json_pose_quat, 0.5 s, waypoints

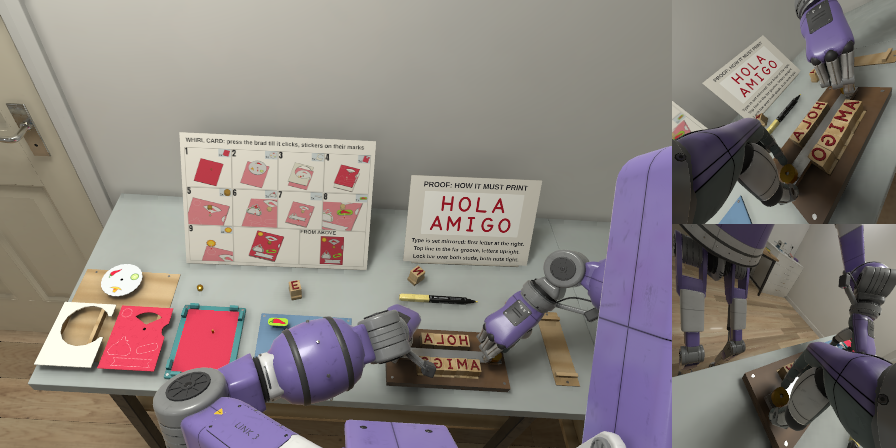R 434 -80 44, 0 1 -100, -54 84 0, 18, tips 16 24 125, 15 70 125, 7 43 74, -10 40 66. L 432 113 44, -1 0 -100, -91 42 1, 18, tips 15 -24 125, 16 -70 126, 7 -43 74, -10 -40 66. Base. Camera -17 260 894, 67 -1 -74, 4 -100 5
{"right": {"position": [0.434, -0.080, 0.044], "rotation": [0.002, -0.280, 0.960, 0.003], "gripper": 0.018, "thumb": [0.016, 0.024, 0.125], "index": [0.015, 0.070, 0.125], "middle": [0.007, 0.043, 0.074], "ring": [-0.010, 0.040, 0.066]}, "left": {"position": [0.432, 0.113, 0.044], "rotation": [0.005, 0.539, -0.842, -0.002], "gripper": 0.018, "thumb": [0.015, -0.024, 0.125], "index": [0.016, -0.070, 0.126], "middle": [0.007, -0.043, 0.074], "ring": [-0.010, -0.040, 0.066]}, "base": [0.000, 0.000, 0.000]}

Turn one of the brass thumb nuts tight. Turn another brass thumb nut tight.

{"right": {"position": [0.434, -0.079, 0.041], "rotation": [0.000, -0.706, 0.709, -0.001], "gripper": 0.010, "thumb": [0.016, 0.030, 0.125], "index": [0.015, 0.065, 0.125], "middle": [0.006, 0.043, 0.074]}, "left": {"position": [0.433, 0.113, 0.041], "rotation": [0.000, 0.878, -0.478, 0.001], "gripper": 0.000, "thumb": [0.016, -0.039, 0.121], "index": [0.017, -0.055, 0.122], "middle": [0.007, -0.043, 0.072], "ring": [-0.010, -0.040, 0.064]}}
